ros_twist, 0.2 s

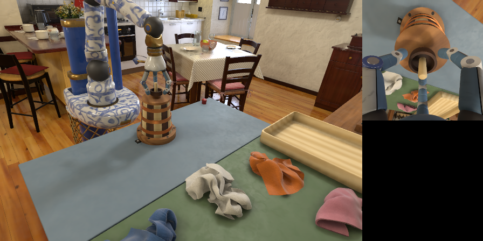R 403 105 227, 2 2 -100, 3 100 2, 63, tips 0 -39 147, 34 20 147, -35 20 147. Base. Camera 1170 -424 598, -65 58 -49, 65 76 4

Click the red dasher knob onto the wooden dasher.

twist: {linear: {x: -0.001, y: -0.004, z: 0.067}, angular: {x: 0.00, y: 0.00, z: 0.00}}
gripper: {position: 0.064}
thumb: {thumb_x: 0.000, thumb_y: 0.000, thumb_z: 0.000}
index: {index_x: 0.000, index_y: 0.000, index_z: 0.000}
middle: {middle_x: 0.000, middle_y: 0.000, middle_z: 0.000}
cmd_vel: {linear: {x: 0.000, y: 0.000}, angular: {z: 0.00}}
